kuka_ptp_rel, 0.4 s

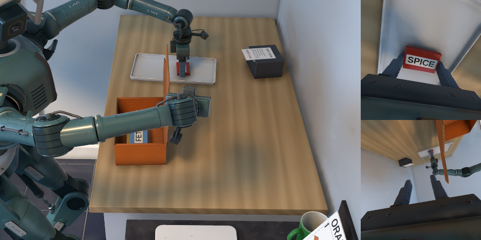R joints 124 41 -123 61 -6 72 105, 582 -189 293, 15 87 -48, -99 16 -1, 44. L joints 106 45 -120 66 -72 77 19, 565 371 18, 1 1 -100, 5 -100 -1, 74. Torso joints 355. Base. Camera 521 -1360 1187, 2 77 -64, 100 0 3

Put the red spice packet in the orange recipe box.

L: PTP_REL {A1 3.33, A2 -0.22, A3 1.23, A4 -0.07, A5 0.61, A6 4.26, A7 0.25}
L: GRIP(71.4)
